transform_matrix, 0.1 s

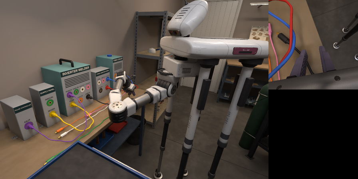R 403 -275 62, -43 -39 -81, -67 74 0, 28. Base. Camera 610 783 558, -19 -90 -39, -98 19 3
matrix: -0.603 -0.670 -0.433 0.403 -0.548 0.742 -0.385 -0.275 0.580 0.005 -0.815 0.062; gripper: 0.028
base: 0.000 0.000 0.000

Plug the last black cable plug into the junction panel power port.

matrix: -0.558 -0.726 -0.401 0.400 -0.594 0.687 -0.418 -0.275 0.580 0.005 -0.815 0.050
